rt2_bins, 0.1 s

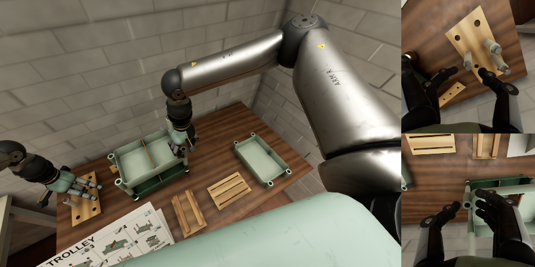R 475 -55 291, 1 0 -100, -24 97 0, 28, tips 0 -24 145, 23 22 147, 0 22 147, -23 22 147. L 487 431 149, 0 0 -100, 41 91 0, 39, tips 0 29 145, 23 -102 129, 0 -27 146, -23 -102 129. Base. Camera 128 -19 831, 59 -17 -79, -28 -96 0

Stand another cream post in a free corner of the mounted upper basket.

0 128 128 128 128 128 128 197 128 128 128 128 128 128 128 128 128 128 128 128 128 127 121 128 128 128 181 128 126 128 128 128 128 128 129 129 128 128 128 128 128 128
